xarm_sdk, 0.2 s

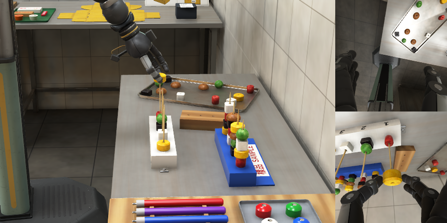R 399 -570 189, 53 -10 -84, 21 98 1, 33, tips 0 -24 144, 23 106 126, 0 27 147, -23 33 146. L 483 -55 404, 0 0 -100, 0 -100 0, 126, tips 0 76 145, 23 -74 147, 0 -74 147, -23 -74 147. Base. Camera 111 -2166 717, 18 91 -37, 98 -19 0
right.set_servo_cartesian([398.7, -569.8, 189.5, 179.0, 32.8, 167.2])
right.set_gripper_position(225)
right.move_thumb(0.0, -23.9, 144.2)
right.move_index(23.0, 105.8, 126.1)
right.move_middle(0.0, 27.2, 147.0)
right.move_ring(-23.0, 32.6, 146.5)
left.set_servo_cartesian([482.8, -54.6, 404.3, -179.9, 0.1, 0.0])
left.set_gripper_position(850)
left.move_thumb(0.0, 75.7, 144.9)
left.move_index(23.0, -74.0, 146.6)
left.move_middle(0.0, -74.0, 146.6)
left.move_ring(-23.0, -74.0, 146.6)
base.move(0.0, 0.0, 0.0)

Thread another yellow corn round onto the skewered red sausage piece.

right.set_servo_cartesian([398.8, -570.4, 181.2, 179.0, 32.8, 167.2])
right.set_gripper_position(127)
right.move_thumb(0.0, -18.0, 142.6)
right.move_index(23.0, 105.9, 126.0)
right.move_middle(0.0, 19.0, 144.9)
right.move_ring(-23.0, 33.2, 147.0)
left.set_servo_cartesian([482.7, -54.4, 404.4, -179.8, 0.1, 0.0])
